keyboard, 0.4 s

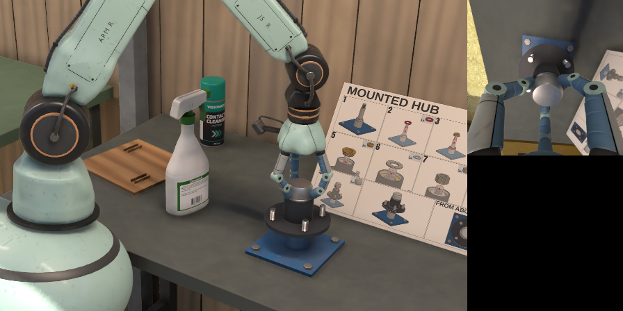R 146 716 1351, 0 100 0, 81 0 58, 42, tips 0 -26 145, 28 14 145, -26 15 145. Base. Camera 856, 1 43 90, 100 -2 0

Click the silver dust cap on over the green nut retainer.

> r13 s1 x15
